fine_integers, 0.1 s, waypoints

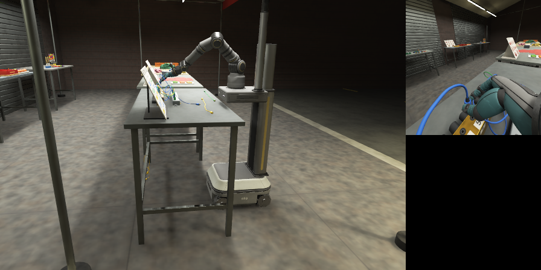R 620 -116 976, 71 20 -68, 28 -96 1, 2, tips 16 29 104, 15 49 106, 6 38 53. Base. Camera 620 1943 1203, -15 -94 -31, -99 15 2
62001,-11551,97568,-27535,-4013,-12064,207,1628,2900,10390,1535,4934,10557,575,3800,5285,0,0,0

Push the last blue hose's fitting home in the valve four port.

63640,-9847,92670,-27196,-3433,-12548,90,1556,4796,9592,1656,2971,9667,572,3707,5324,-10,-21,0
